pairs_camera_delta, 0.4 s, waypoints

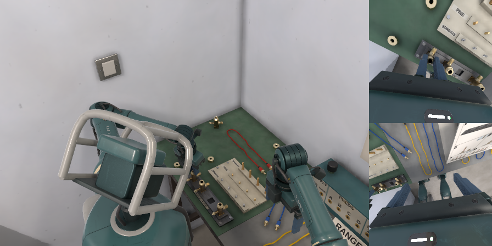R 266 241 975, 8 76 64, 39 56 -73, 110. L 36 181 1382, 20 66 72, 73 40 -56, 16. Base. Camera 1096, -8 -77 -64

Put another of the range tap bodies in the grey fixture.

R: position x=+0 y=+0 z=+0 | L: position x=+0 y=+1 z=-1 grip=+11
